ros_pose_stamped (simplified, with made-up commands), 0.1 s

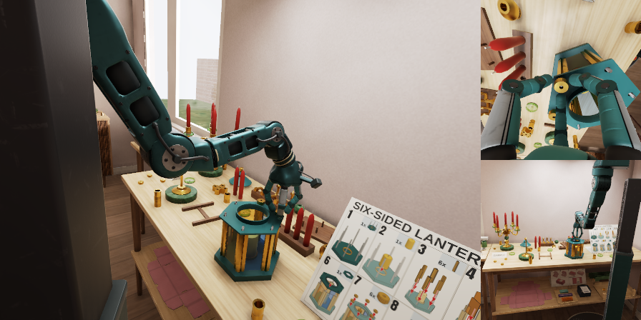R 275 -453 174, -1 0 -100, -18 98 0, 32, tips 0 -24 152, 21 12 152, -21 12 152. Base. Camera -343 -199 544, 93 -18 -33, -16 -98 9
pose: {position: {x: 0.2750, y: -0.4526, z: 0.1741}, orientation: {x: 0.090, y: -0.996, z: 0.000, w: 0.003}}
gripper: {position: 0.0316}
thumb: {thumb_x: 0.0000, thumb_y: -0.0242, thumb_z: 0.1523}
index: {index_x: 0.0207, index_y: 0.0120, index_z: 0.1525}
middle: {middle_x: -0.0209, middle_y: 0.0121, middle_z: 0.1523}
base: {forward: 0.0000, left: 0.0000, turn_left: 0.000}

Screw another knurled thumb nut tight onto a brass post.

pose: {position: {x: 0.2751, y: -0.4528, z: 0.1740}, orientation: {x: 0.098, y: -0.995, z: 0.002, w: 0.000}}
gripper: {position: 0.0313}
thumb: {thumb_x: 0.0000, thumb_y: -0.0243, thumb_z: 0.1523}
index: {index_x: 0.0209, index_y: 0.0123, index_z: 0.1526}
middle: {middle_x: -0.0212, middle_y: 0.0117, middle_z: 0.1522}
